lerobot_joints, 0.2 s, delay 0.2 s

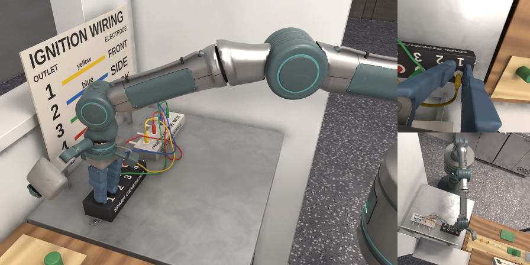R joints -30 73 37 0 63 28, 721 404 920, 11 6 -99, -5 100 5, 18. Torso joints 253. Camera 221 803 1499, 42 -72 -55, -86 -52 1
{"j1.pos": -30.4, "j2.pos": 72.9, "j3.pos": 36.9, "j4.pos": -0.2, "j5.pos": 63.0, "j6.pos": 27.6, "grip.pos": 20, "t1.pos": 252.9}

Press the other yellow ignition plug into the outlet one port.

{"j1.pos": -31.3, "j2.pos": 67.6, "j3.pos": 47.9, "j4.pos": -3.6, "j5.pos": 52.5, "j6.pos": 29.4, "grip.pos": 20, "t1.pos": 253.0}
